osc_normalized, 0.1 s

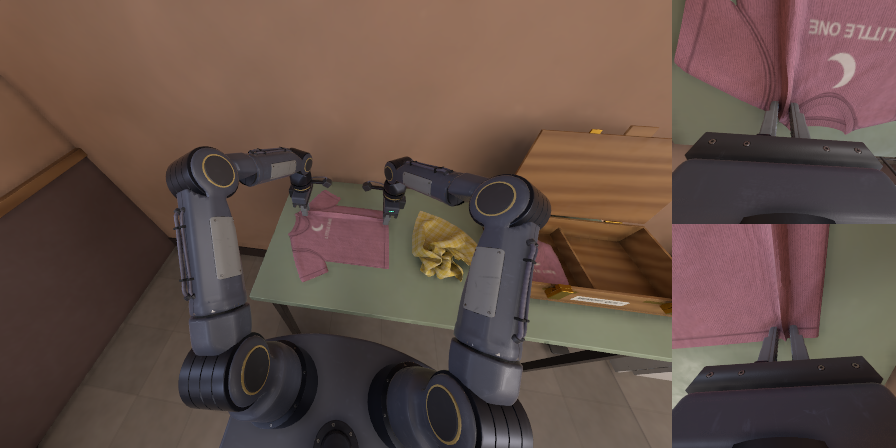R 593 -90 15, 0 0 -100, 100 1 0, 16. L 591 211 14, 0 0 -100, -100 0 0, 16. Base. Camera 47 12 651, 61 9 -79, 15 -99 0

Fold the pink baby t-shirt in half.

[-0.006, -0.001, 0.000, 0.000, 0.000, 0.000, 0.81, 0.000, 0.000, 0.000, 0.000, 0.000, 0.000, 0.82, 0.000, 0.000, 0.000]
